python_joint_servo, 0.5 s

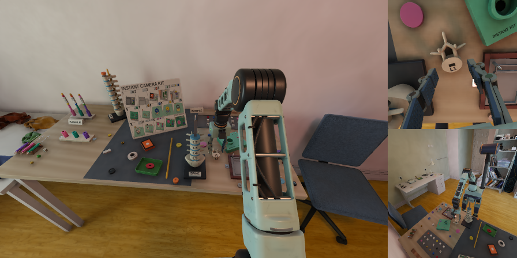R joints 2 45 1 87 -1 48 -8, 593 -10 70, 0 0 -100, 14 -99 0, 61. Torso joints 441. Base. Camera 5 133 702, 78 -2 -63, -2 -100 0
arm.servo_j([0.028, 0.794, 0.019, 1.510, -0.023, 0.841, -0.144])
arm.gripper.move(0.061)
torso.move(0.441)
base.move(0.000, 0.000, 0.000)

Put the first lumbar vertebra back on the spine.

arm.servo_j([0.025, 0.863, 0.018, 1.511, -0.025, 0.771, -0.140])
